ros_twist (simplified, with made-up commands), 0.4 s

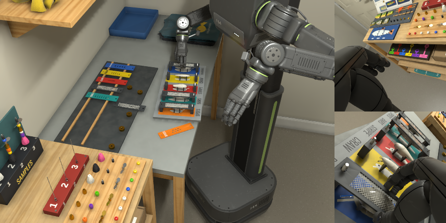R 128 -318 872, 0 2 -100, 61 80 1, 34, tips 13 15 104, 20 61 105, 5 62 105, -8 34 52, -18 33 46. L 380 390 1207, 0 0 -100, -99 -17 0, 81, tips 13 10 103, 18 -89 104, 3 -90 105, -11 -90 102, -24 -88 86. Base. Camera 958 1016 1963, -35 -65 -67, -87 49 -2

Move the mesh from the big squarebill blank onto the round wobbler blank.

right_twist: {linear: {x: 0.000, y: 0.000, z: 0.022}, angular: {x: 0.00, y: 0.00, z: 0.00}}
right_gripper: {position: 0.019}
right_thumb: {thumb_x: 0.000, thumb_y: 0.000, thumb_z: 0.000}
right_index: {index_x: 0.000, index_y: 0.000, index_z: 0.000}
right_middle: {middle_x: 0.000, middle_y: 0.000, middle_z: 0.000}
right_ring: {ring_x: 0.000, ring_y: -0.001, ring_z: -0.004}
right_little: {little_x: 0.000, little_y: 0.001, little_z: -0.003}
left_twist: {linear: {x: 0.000, y: 0.000, z: 0.000}, angular: {x: 0.00, y: 0.00, z: 0.00}}
left_gripper: {position: 0.081}
left_thumb: {thumb_x: 0.000, thumb_y: 0.000, thumb_z: 0.000}
left_index: {index_x: 0.000, index_y: 0.000, index_z: 0.000}
left_middle: {middle_x: 0.000, middle_y: 0.000, middle_z: 0.000}
left_ring: {ring_x: 0.000, ring_y: 0.000, ring_z: 0.000}
left_little: {little_x: 0.000, little_y: 0.000, little_z: 0.000}
cmd_vel: {linear: {x: 0.000, y: 0.000}, angular: {z: 0.000}}
